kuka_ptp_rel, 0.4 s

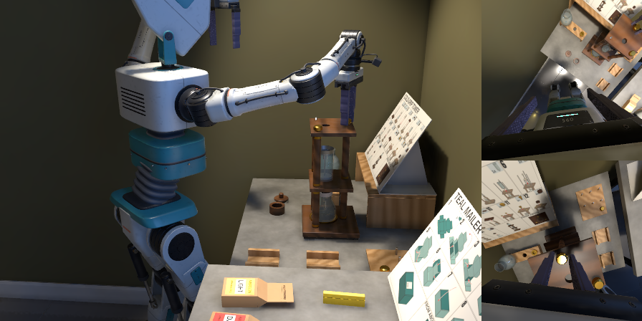R joints 112 54 -93 74 99 -107 -88, 507 -391 1112, 0 0 -100, -94 -34 0, 38. L joints 156 5 -104 67 -26 110 -115, 302 3 1351, 0 0 -100, 0 -100 0, 128. Torso joints 382. Base. Camera -721 -1444 1555, 56 75 -34, 79 -61 -3

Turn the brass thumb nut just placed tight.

R: PTP_REL {A1 -0.02, A2 0.10, A3 0.06, A4 0.03, A5 -0.01, A6 0.01, A7 -0.36}
R: GRIP(15.8)
